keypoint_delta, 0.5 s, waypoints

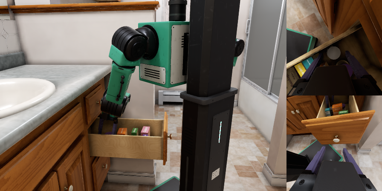R 214 524 1034, -74 66 -9, 11 25 96, 60. L -209 551 1019, -20 96 -19, -86 -8 50, 76. Camera 638, 0 30 95, 100 2 0

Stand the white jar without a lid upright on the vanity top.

R500500501499500499500501499 L495556497503500500495500504
